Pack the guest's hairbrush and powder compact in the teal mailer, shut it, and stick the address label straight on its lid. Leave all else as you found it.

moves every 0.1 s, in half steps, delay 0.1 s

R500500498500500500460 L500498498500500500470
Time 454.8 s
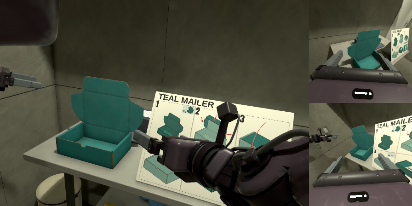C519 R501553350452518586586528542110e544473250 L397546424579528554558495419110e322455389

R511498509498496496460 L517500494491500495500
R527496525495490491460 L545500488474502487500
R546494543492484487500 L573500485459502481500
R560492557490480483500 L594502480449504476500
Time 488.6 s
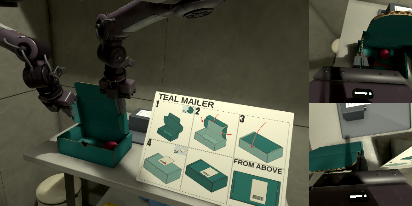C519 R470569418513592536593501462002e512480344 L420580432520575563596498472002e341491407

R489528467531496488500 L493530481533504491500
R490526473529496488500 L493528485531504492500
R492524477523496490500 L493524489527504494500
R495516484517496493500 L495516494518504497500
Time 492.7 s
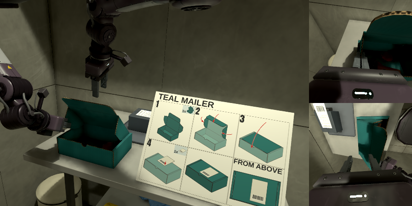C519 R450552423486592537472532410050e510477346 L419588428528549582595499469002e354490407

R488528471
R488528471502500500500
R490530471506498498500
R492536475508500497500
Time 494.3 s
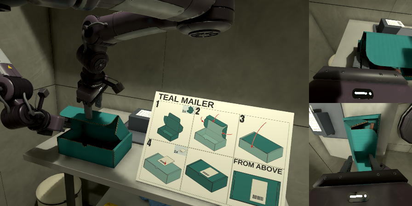C519 R447566415487590542470537412049e513486342 L419588429527550582595499469002e354490407

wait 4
L500498498
hold
hold
L500498498500500500514
hold
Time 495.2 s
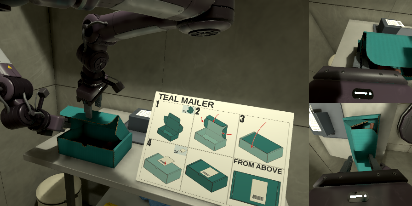C519 R447566415487590542470537412049e513486342 L419588429527550582595499469002e354490407

hold
hold
hold
hold
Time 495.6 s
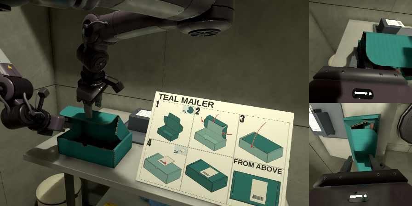C519 R447566415487590542470537412049e513486342 L419588429527550582595499469016e354490407

L495502490
L482510470496502500500
L473516466492502499500
L465510483488504499500
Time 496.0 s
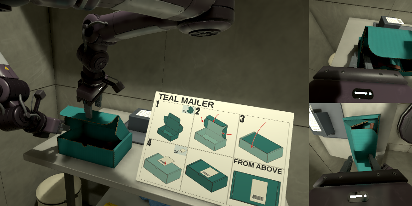C519 R447566415487590542470537412049e513486342 L415590424528552580595498468016e354490407

L462504501484504499500e443472505
L463498509482504499500e394492499
L461496517480506498484e384496491
L463490533474510498500e377490478
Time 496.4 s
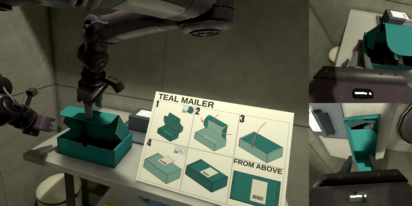C519 R447566415487590542470537412049e513485342 L408590425531561573594494466016e342486408

L472484550468512497500e376494466
L486478569466510497500e406502466
L500476578464510497500e448510476
L508476579464510499500e490500495
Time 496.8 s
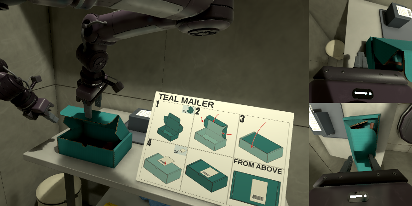C519 R446566415488590542470537412049e513486342 L404586441538578550590482461000e315486401

L524478574464510499500e533486517
L549486560466510497500
L573494542468508497500
L591506519474508500500
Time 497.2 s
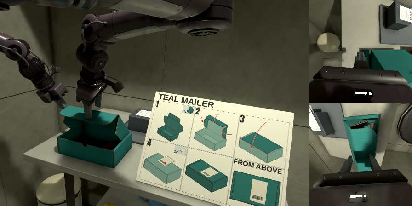C519 R446566415488590542470537412050e513485342 L414584455541587526587470461000e327485405

L602512506478506500500
L602516498480506498500
L599522492484506499500
L592534479486504499500
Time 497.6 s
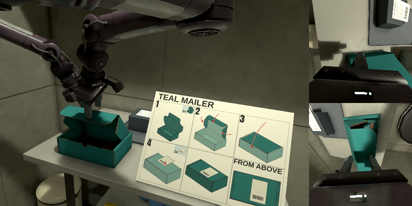C519 R447566415487590542470537412049e513485342 L434587456543590511585464462000e346489408

L581540468488502499500
L561542465492502499500
L539536467
L516526473
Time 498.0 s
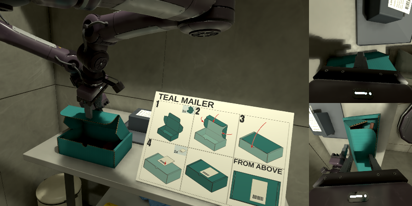C519 R447566415487590542470537412050e513485342 L451597449543590502584461463000e368499403

R496506496 L500514480500500500500
R495518490
R493528485
R493534483504500498500
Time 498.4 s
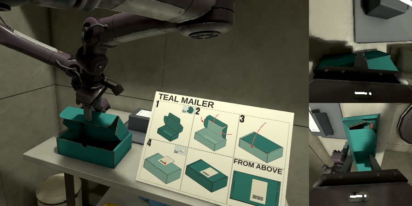C519 R446569414487590542470537412049e513486342 L452599446543590502584461463000e368500403

R495536488506500498500
R496536494508500499500e498518498
R500536502508500497500e496512504
R503532510e494516505
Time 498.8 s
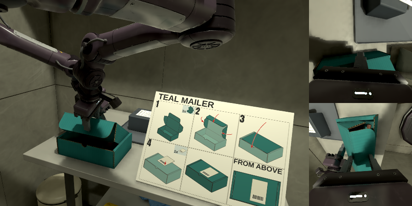C519 R446578412489587547471542414050e514491341 L452599446543590502584461463000e368500403

R505530516500500500500e491516507
R506528523496500502500
R506526521494500502500
R501524508492502501500
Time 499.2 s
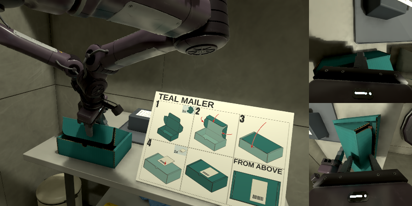C519 R447583415488588545471540413050e512493342 L451599447543590502584461463000e368500403

R498522496492502503500
R497522490490500503500
R497518490492500503500
hold
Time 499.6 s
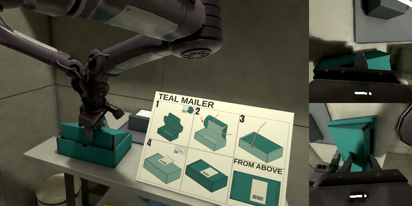C519 R447588414486591539469534411051e511496344 L451599447543590502584461463000e368500403

R498504496
R498502496498500500500
hold
hold
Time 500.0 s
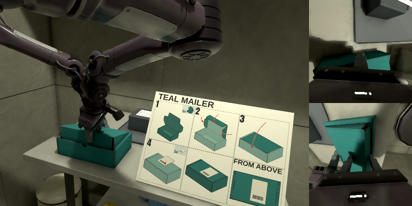C519 R446589414486591539469533411051e510496344 L451599447543590502584461463000e368500403

R497496492498500500506
R495490484
R492488475
R488490471
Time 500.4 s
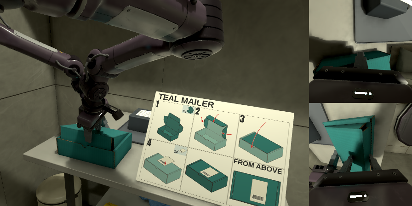C519 R446588412486591538469533411050e511495343 L452599446543590502584461463000e368500403

R490508475
R493526485
R497534490
R497534492e492514505
